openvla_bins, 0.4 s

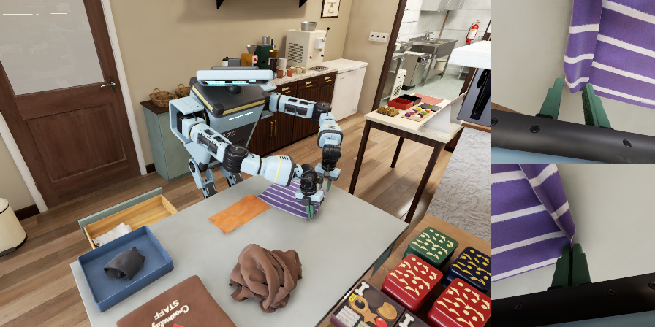R 295 230 1217, 17 89 41, 82 10 -56, 2. L 395 123 1364, -1 85 52, -83 -29 47, 28. Base. Camera 1649, 0 -86 -51

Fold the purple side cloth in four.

128 128 128 128 128 128 0 133 113 116 128 128 128 77 128 128 128
